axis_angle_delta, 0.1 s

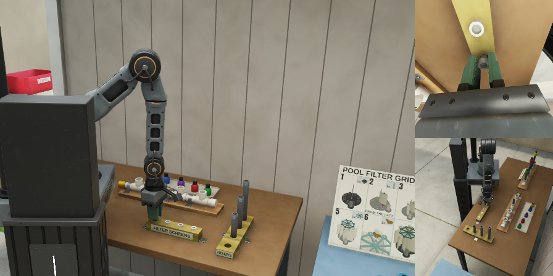R 80 -257 60, 0 -1 -100, -91 41 0, 17. Base. Camera -1204 -368 774, 95 -5 -31, -4 -100 3

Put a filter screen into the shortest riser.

position: 0.1 0.0 4.1; gripper: 1.5
base: 0.0 0.0 0.0
